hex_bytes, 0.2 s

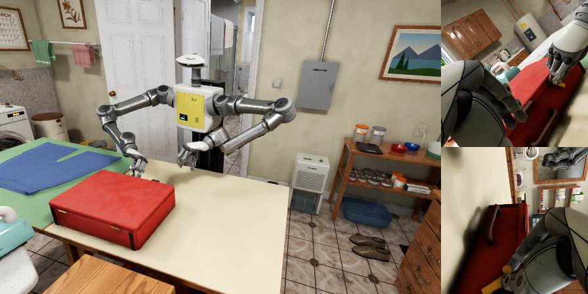R -388 592 954, -9 62 -78, 93 -23 -29, 0, tips 17 41 134, 17 63 136, 7 48 68, -11 47 60. L -160 525 980, -43 87 -26, 74 50 45, 51, tips 9 6 133, 25 -61 135, 7 -61 136, -11 -43 71. Base. Camera 1497, 2 40 92, 100 -4 0

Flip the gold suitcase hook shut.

7FD7FC8027FD7FC811FF7800800800800800800800800800800800800800800800800800800824800800800800800800800800800800800800800800800
